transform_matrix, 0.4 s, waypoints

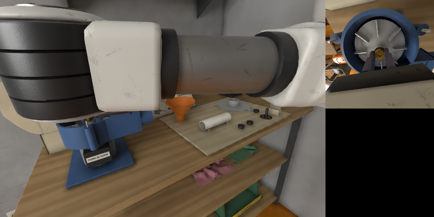R 718 349 177, 0 0 -100, 7 -100 0, 26. Base. Camera 186 326 362, 84 -40 -36, -46 -88 -9
matrix: 0.998 0.070 -0.002 0.718 0.070 -0.998 0.002 0.349 -0.002 -0.002 -1.000 0.177; gripper: 0.026
base: 0.000 0.000 0.000

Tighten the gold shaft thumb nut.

matrix: 0.686 -0.728 -0.008 0.716 -0.728 -0.686 -0.001 0.349 -0.005 0.007 -1.000 0.177; gripper: 0.000
